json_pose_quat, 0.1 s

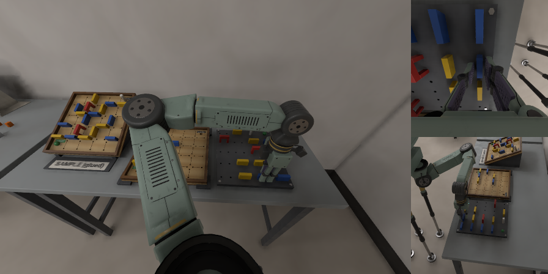R 547 -198 47, 0 0 -100, -100 1 0, 22. Base. Camera 240 5 495, 74 4 -67, 6 -100 0
{"arm": {"position": [0.547, -0.198, 0.047], "rotation": [0.000, -0.705, 0.709, -0.001], "gripper": 0.022}, "base": [0.000, 0.000, 0.000]}

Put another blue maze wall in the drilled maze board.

{"arm": {"position": [0.547, -0.198, 0.045], "rotation": [0.000, -0.705, 0.709, -0.002]}}
